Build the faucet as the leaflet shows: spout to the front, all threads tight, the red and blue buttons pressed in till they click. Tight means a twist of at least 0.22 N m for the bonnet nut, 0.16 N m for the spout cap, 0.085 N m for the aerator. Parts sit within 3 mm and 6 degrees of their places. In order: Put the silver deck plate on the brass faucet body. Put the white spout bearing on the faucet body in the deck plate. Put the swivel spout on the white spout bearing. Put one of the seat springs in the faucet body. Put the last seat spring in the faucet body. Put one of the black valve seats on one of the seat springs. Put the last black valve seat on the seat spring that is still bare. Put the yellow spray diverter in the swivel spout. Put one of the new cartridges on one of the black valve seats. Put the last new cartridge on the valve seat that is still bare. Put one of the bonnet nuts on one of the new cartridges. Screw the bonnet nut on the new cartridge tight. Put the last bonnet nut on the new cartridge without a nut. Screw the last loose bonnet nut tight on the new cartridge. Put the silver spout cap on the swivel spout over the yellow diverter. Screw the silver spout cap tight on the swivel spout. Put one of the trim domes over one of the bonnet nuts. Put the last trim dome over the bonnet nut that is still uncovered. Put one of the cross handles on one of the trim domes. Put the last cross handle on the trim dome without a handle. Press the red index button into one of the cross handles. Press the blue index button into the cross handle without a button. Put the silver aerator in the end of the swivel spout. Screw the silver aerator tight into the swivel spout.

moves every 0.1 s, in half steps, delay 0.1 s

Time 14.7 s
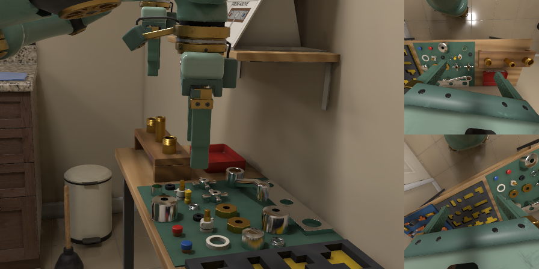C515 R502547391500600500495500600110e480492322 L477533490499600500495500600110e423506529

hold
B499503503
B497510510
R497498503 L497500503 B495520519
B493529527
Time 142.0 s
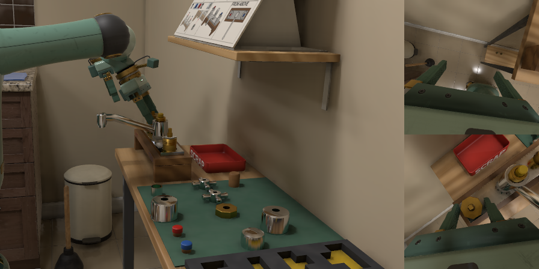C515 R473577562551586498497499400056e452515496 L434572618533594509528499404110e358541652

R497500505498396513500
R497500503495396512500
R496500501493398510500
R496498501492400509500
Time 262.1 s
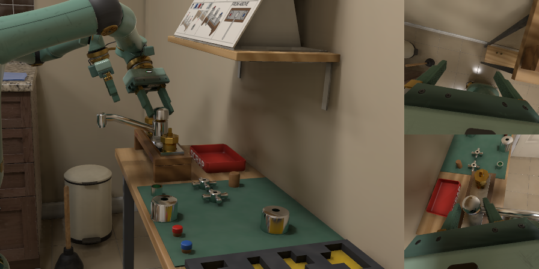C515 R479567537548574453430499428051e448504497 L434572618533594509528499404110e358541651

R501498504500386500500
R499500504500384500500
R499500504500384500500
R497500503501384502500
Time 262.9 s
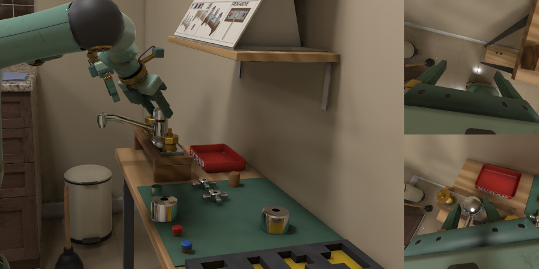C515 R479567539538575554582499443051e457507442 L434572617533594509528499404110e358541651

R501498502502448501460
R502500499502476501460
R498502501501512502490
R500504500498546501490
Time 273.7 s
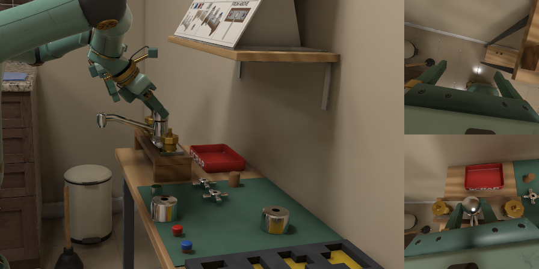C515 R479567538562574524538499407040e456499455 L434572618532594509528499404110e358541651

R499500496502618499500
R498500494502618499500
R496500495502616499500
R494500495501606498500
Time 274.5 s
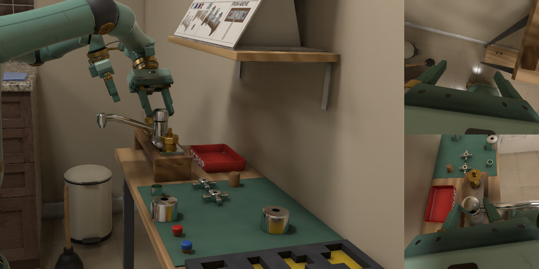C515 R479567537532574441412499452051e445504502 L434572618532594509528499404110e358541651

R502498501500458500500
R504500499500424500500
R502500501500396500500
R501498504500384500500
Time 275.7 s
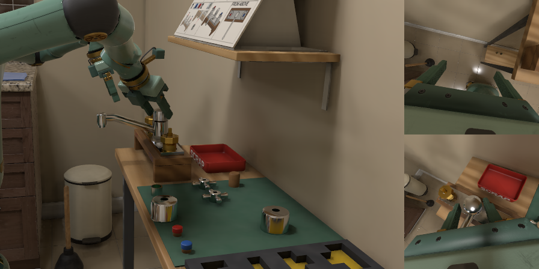C515 R478567539534575557587499451051e456503441 L434572617533594509528499404110e358541651

R502496499502462501460
R502500499501492502460
R502502499498526501500
R502502499498556501500
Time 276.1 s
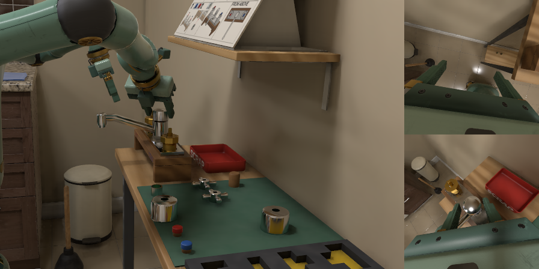C515 R479567539522575563595500468051e455504436 L434572617532594509528499404110e358541651

R502500499499582498500
R500498500501596498460
R502498499502606499500
R501498498502614499500
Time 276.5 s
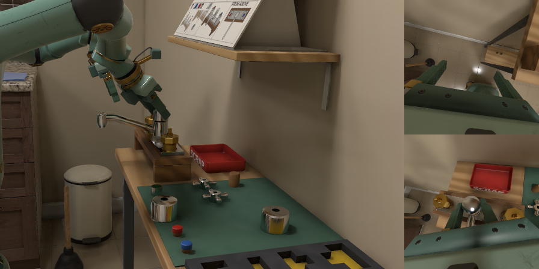C515 R479567538551575542565499424040e456500448 L434572618532594509528499404110e358541651

R501498498502616499500
R501498496501616498500e470490640
R498498494501616498500
R496496495501616498500
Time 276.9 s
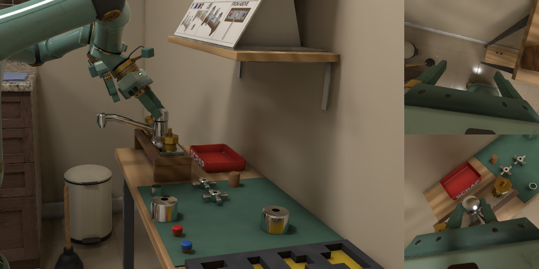C515 R479567538564574480472499404040e452496480 L434572618532594509528499404110e358541651

R496496495501606498500e472540589
R495496497501588498500
R495496497501556498500
R496496499501528498500
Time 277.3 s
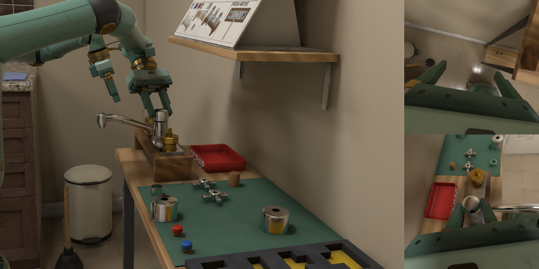C515 R479567537534574442414499449040e446503501 L434572618532594509528499404110e358541651

R496496499499512498500
hold
hold
R498494499499494498514
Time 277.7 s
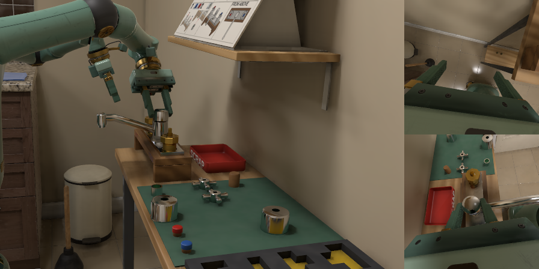C515 R479567537529574439410499456040e444505504 L434572618532594509528499404110e358541651

R499492498501488498511
R501494498501472498500
R502500499500452500500
R504500499498424501500
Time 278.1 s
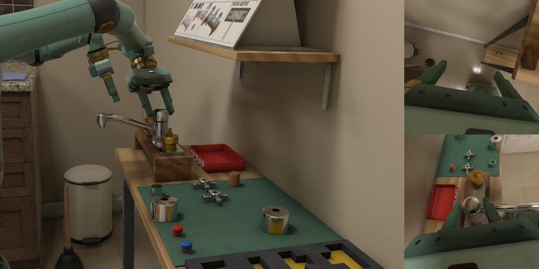C515 R479566537539574445418501443051e445503501 L434572618533594509528499404110e358541651

R502498501500398500500
R501498502500386500500
R499500502500384500500
R499500504500384500500
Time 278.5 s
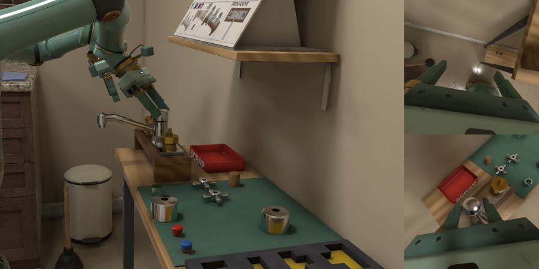C515 R480566538567574488482500402051e452496483 L434572618533594509528499404110e358541651

R497500505500384500500
R497502503499382502500
R496502501499386502500
R496500501500404500500e490528403
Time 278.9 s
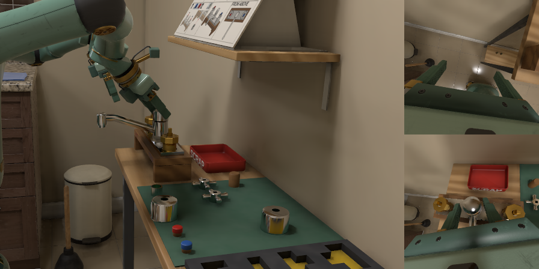C515 R479567539551575543566499425051e457501451 L434572617533594509528499404110e358541651

R498500501500422500500
R501498502502440501460
R502498501502462501460
R502500499501490502460e499494502
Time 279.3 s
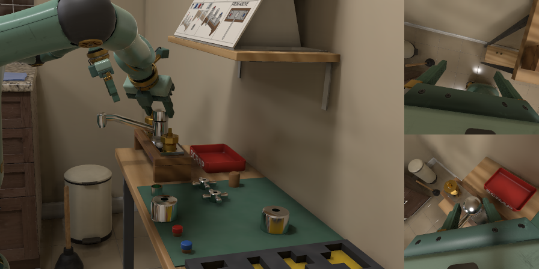C515 R479567539521574563595499469040e455505436 L434572618533594509528499404110e358541652

R500500500501526502490
R499502498498556501490
R501502498500576500490
R501500498502588501500
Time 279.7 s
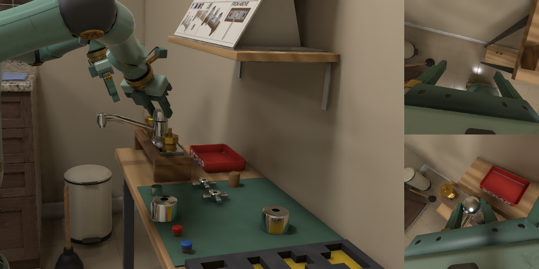C515 R479567539537574556584498446040e455502439 L434572618532594509528499404110e358541651

R503500497502600501500
R503500497503612503500e497468638
R503500495504616501500
R501500496504618499500
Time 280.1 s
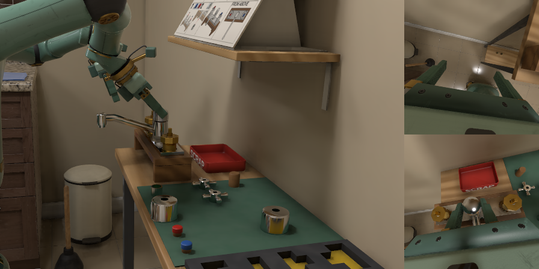C515 R480567538566574513522498402040e455496462 L434572618532594509528499404110e358541651

R500500494504618499500
R498500494504618499500
R496500495503608497500
R497500497503594497514
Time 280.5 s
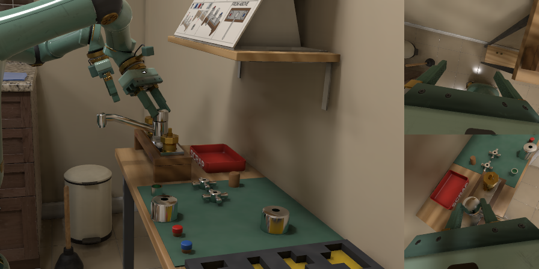C515 R479567537552574457437499422040e449498491 L434572618532594509528499404110e358541651

R497500497503564497511
R498500499503528497500
R498498501501492498500
R500498500499464498500
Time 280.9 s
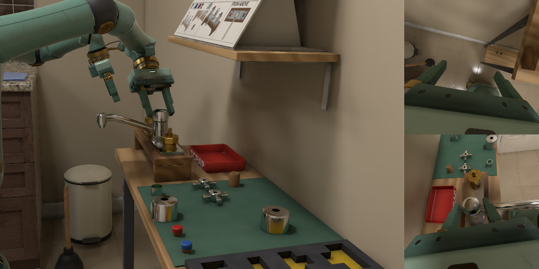C515 R479567537533574442413500451051e444503502 L434572617532594509528499404110e358541651

R504498501500430500500
R504498501500400500500
R501500502500386500500
R499500504500384500500
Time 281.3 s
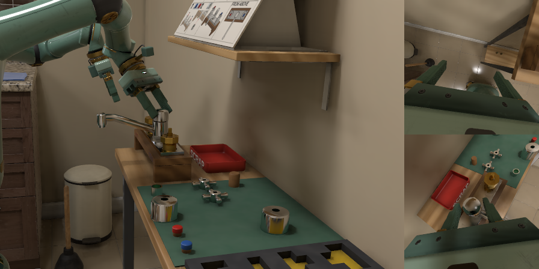C515 R480567537561574471457500410051e449497491 L434572618533594509528499404110e358541651

R499500504500384500500
R497500503501384502500
R497500503501382502500
R497500503500384500500e502542358
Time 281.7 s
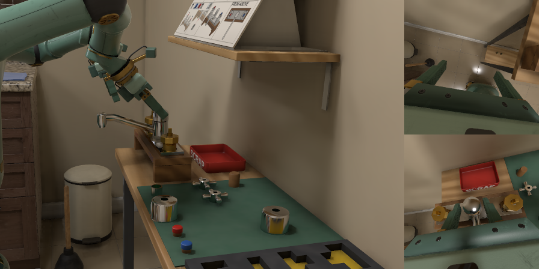C515 R479567538563574522533499406051e456497461 L434572618533594509528499404110e358541651

R496502501498400501500
R498502499500420500500
R500502500502436501460
R502500501502458501460
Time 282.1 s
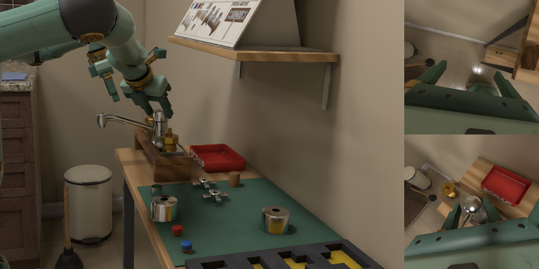C515 R478567539528574561592499460050e455503438 L434572618533594509528499404110e358540651

R499498502501482502490e500496500
R500500500498520501490
R500500500498552501490
R502500499500574500500
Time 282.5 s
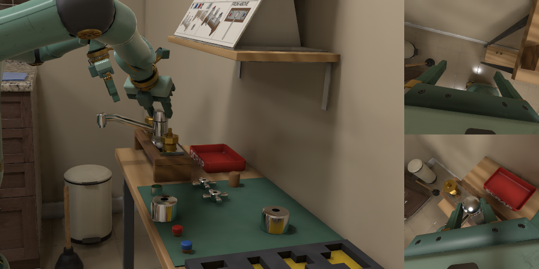C515 R479567539523575562594499466040e454502437 L434572617533594509528499404110e358540651

R502500499502584501500
R504500499502596501500e506474600
R503500497502608501500
R503500497504616501500
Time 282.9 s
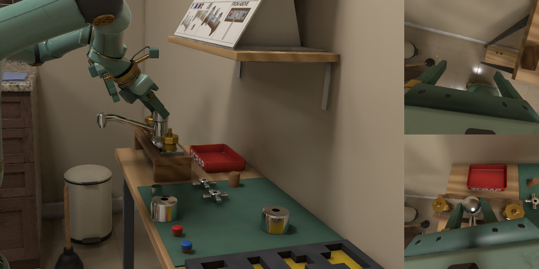C515 R479567538556574536556498417040e456497453 L434572618532594509528499404110e358541651

R503500495504618499500
R503500495504618499500
R500500494503620497500
R498500494503610497500
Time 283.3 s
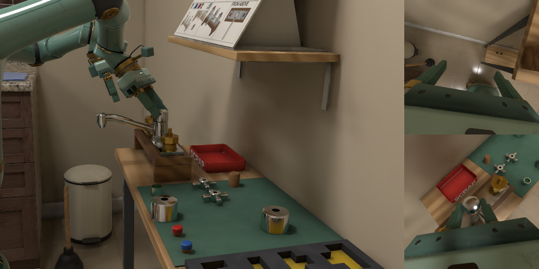C515 R479567538561574472460498408040e451495484 L434572618532594509528499404110e358541651

R498498494503598497500
R497498497503572497500
R497498497501542496500
R499498496501518496500
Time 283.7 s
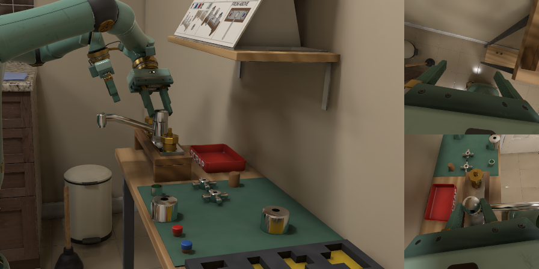C515 R479567537532574441413499451040e444502502 L434572618532594509528499404110e358541651

hold
R499498498501502498500
hold
R499498498499502498514
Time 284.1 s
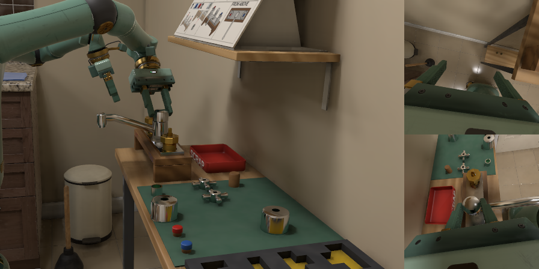C515 R479567537530574440411500455040e444504504 L434572618533594509528499404110e358541651

R499500496499500498511
R499502496500496500500
R499502498500484500500
R500500500500466500500
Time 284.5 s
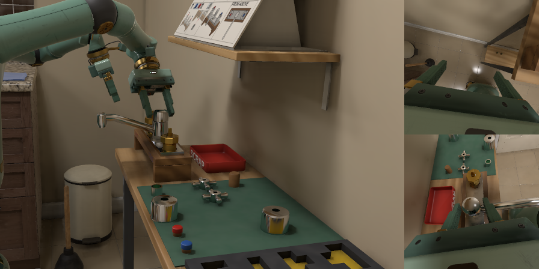C515 R479567537532574441412500452051e444504503 L434572618533594509528499404110e358541651

R502498499500436500500
R504498501500406500500
R502498501502390499500
R501500502502384499500
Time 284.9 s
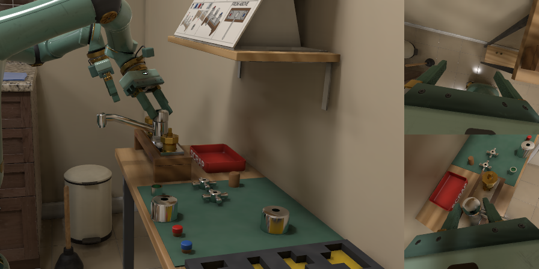C515 R480567537559574467452499412051e448497492 L434572618533594509528499404110e358541651

R499500504500384500500
R497500505499384502500
R497500503499384502500e517524345
R496502501500384500500
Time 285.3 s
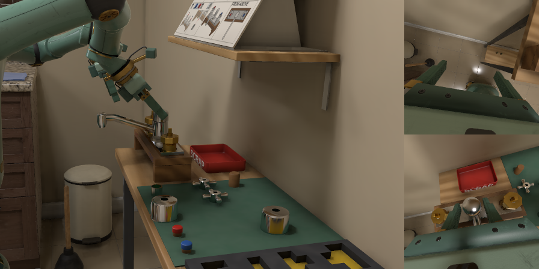C515 R480567538562575525538499408051e455495464 L434572618533594509528499404110e358541651

R496504499501396502500
R498502499501416502500e488514431
R501500502501432502460
R502498501502454499460
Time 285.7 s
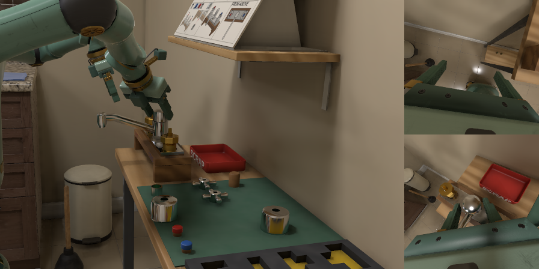C515 R478568538533575557587499451051e455501440 L434572617533594509528499404110e358541651

R502498499502478501460
R500500500500512500500e504508499
R502500499500546500500
R504500499500572500500
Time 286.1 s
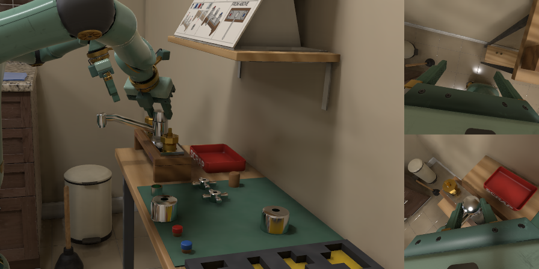C515 R479568539526575561592499462039e454502437 L434572618533594509528499404110e358541651

R504498499500588500500
R504498499500598500500e506470607
R505500496502608499500e493458640
R505498496502614499500
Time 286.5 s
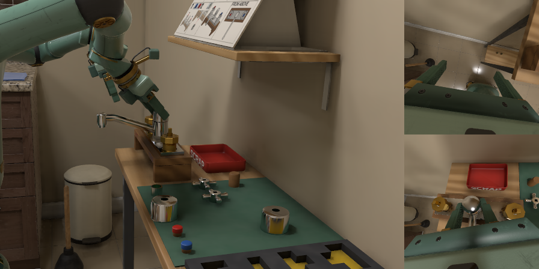C515 R479568538559575530547499412039e456498453 L434572618532594509528499404110e358541652

R505498494502618499500
R504498493501618498500
R502498493501618496500
R502498493501612496500
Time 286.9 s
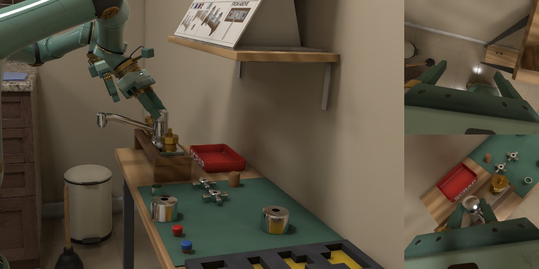C515 R479568538563575480472499404039e451495484 L434572618532594509528499404110e358541651

R500498494501600496500
R498498494501576496500
R500498494501544496500
R501498496499522498500
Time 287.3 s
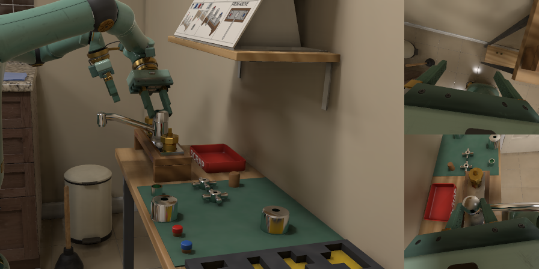C515 R479567537532574442413499451039e444502502 L434572618532594509528499404110e358541651

hold
hold
hold
R499498498500500500500
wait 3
R499498498500500500514
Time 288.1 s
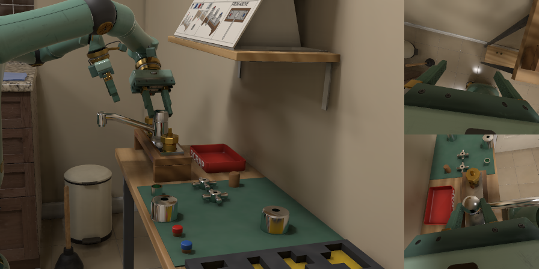C515 R479567537529574440410499456039e443504504 L434572618532594509528499404110e358541651

R499498498500500500512
hold
hold
R500500500499492498500
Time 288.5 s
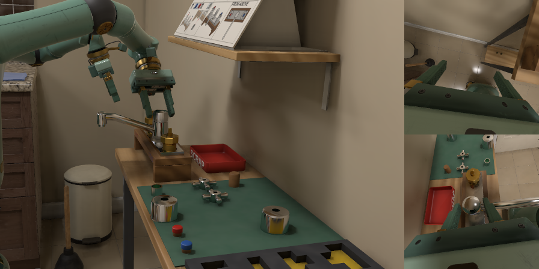C515 R479567537529574440410499456051e443504504 L434572618533594509528499404110e358541651

R501498498499466496500
R501494498501438498500
R504494499502412499500
R502498501500396500500
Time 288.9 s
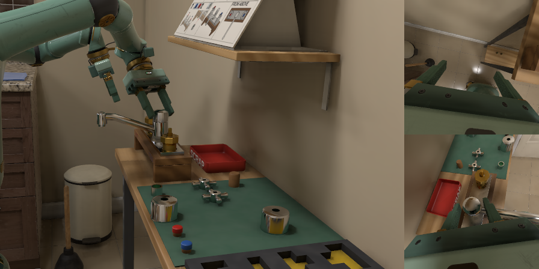C515 R480567537549574454431500428051e445500498 L434572618533594509528499404110e358541651

R501500502498392501500
R499500502498390501500
R499500502500390500500
R497500503501390502500
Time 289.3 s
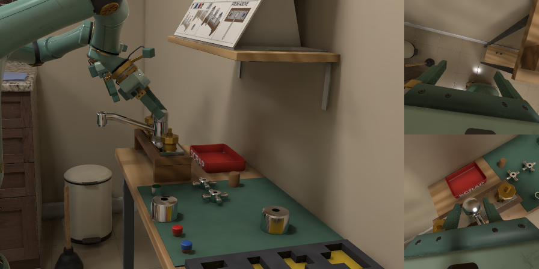C515 R480567538568574505508499400051e452493476 L434572618533594509528499404110e358541651

R497502503499390502500
R496502501500398500500e501536375
R498502499500416500500
R500500500500440500460
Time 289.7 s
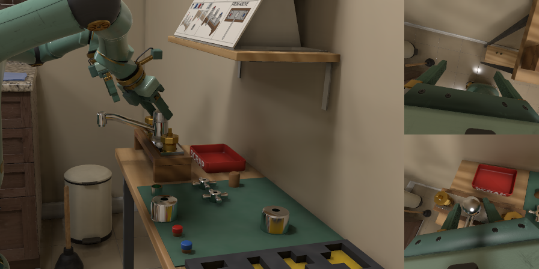C515 R479568538544574551576499436051e455499446 L434572617533594509528499404110e358541651

R502498501501472502460
R500500500501494502460
R502500499500500500490
R501500498500510500490
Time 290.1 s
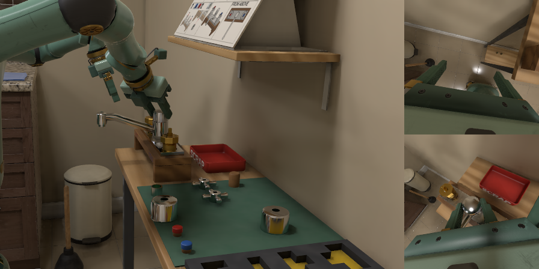C515 R479567539533574558588499452040e454501439 L434572618533594509528499404110e358541652

R503500497500534500490e503490524
R503500497500560500500
R503500497500578500500
R504500499502576501500e502478591
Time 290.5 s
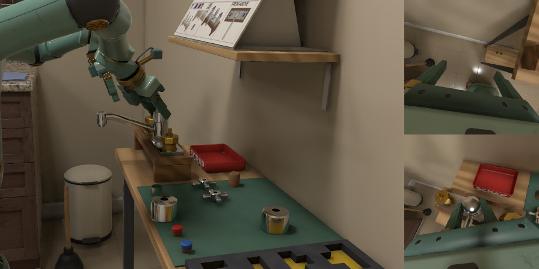C515 R479567538550574545568498426040e455499445 L434572618533594509528499404110e358541651

R504500499502558501500
R504500499502544499500
R503500497502538499500
R503500497502536499500
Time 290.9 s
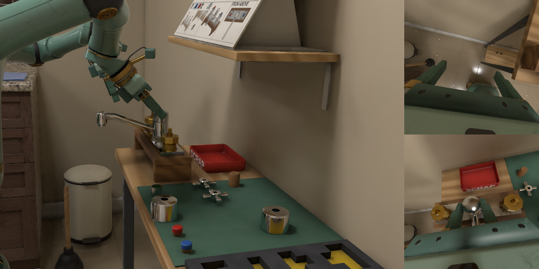C515 R479567538564574522534499406039e455495462 L434572618533594509528499404110e358541651

R503500497502534499500
R503500497502534499500
R503500497500536500500
R503500497500532500500
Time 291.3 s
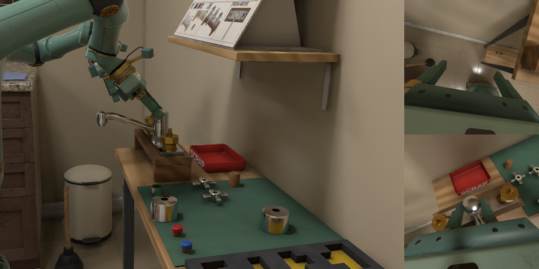C515 R479567538568573503505499400039e453494472 L434572618533594509528499404110e358541651

R503500497502522499500
R503500497502514499500
R503500497500512500500
R503500497500512500500
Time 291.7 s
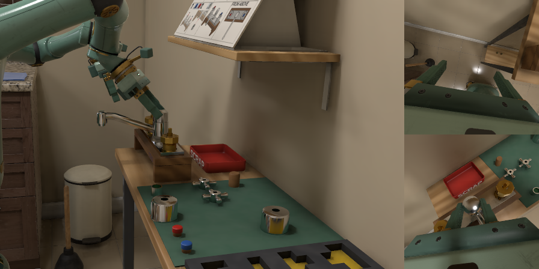C515 R479567538568573493490500401039e452494478 L434572618533594509528499404110e358541651

R503500497500512500500
R503500497500516500500
R503500497502526499500
R503500495502532499500
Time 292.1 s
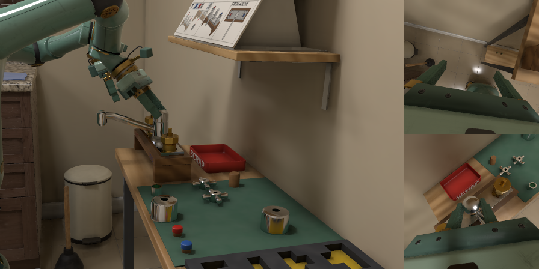C515 R479567538566573485478500402039e451494481 L434572618533594509528499404110e358541651

R503500495502534499500
R501500496502536499500
R501500496500536500500
R501500496500532500500
